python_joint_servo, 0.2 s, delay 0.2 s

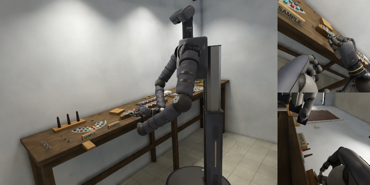R joints 38 12 -112 79 -60 -91 81, 478 -1 39, 89 -29 -36, 46 58 67, 0, tips 15 37 124, 16 57 126, 7 45 62, -10 43 56, -22 42 51. L joints 15 44 -56 76 139 -51 -27, 356 121 13, -53 -81 -24, -85 49 22, 28, tips 16 -17 107, 17 -77 108, 6 -44 74, -10 -40 66, -21 -39 60. Torso joints 839. Base. Camera 228 1330 521, 14 -97 -22, -99 -13 -9
right.servo_j([0.662, 0.202, -1.959, 1.374, -1.049, -1.589, 1.407])
right.gripper.move(0.000)
right.move_thumb(0.015, 0.037, 0.124)
right.move_index(0.016, 0.057, 0.126)
right.move_middle(0.007, 0.045, 0.062)
right.move_ring(-0.010, 0.043, 0.056)
right.move_little(-0.022, 0.042, 0.051)
left.servo_j([0.267, 0.776, -0.974, 1.330, 2.426, -0.893, -0.479])
left.gripper.move(0.028)
left.move_thumb(0.016, -0.017, 0.107)
left.move_index(0.017, -0.077, 0.108)
left.move_middle(0.006, -0.044, 0.074)
left.move_ring(-0.010, -0.040, 0.066)
left.move_little(-0.021, -0.039, 0.060)
torso.move(0.839)
base.move(0.000, 0.000, 0.000)

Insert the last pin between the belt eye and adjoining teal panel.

right.servo_j([0.666, 0.214, -1.952, 1.354, -1.049, -1.564, 1.435])
right.move_thumb(0.017, 0.049, 0.120)
right.move_index(0.018, 0.045, 0.121)
right.move_ring(-0.010, 0.044, 0.055)
left.servo_j([0.267, 0.775, -0.973, 1.329, 2.426, -0.894, -0.480])
left.move_thumb(0.016, -0.017, 0.106)
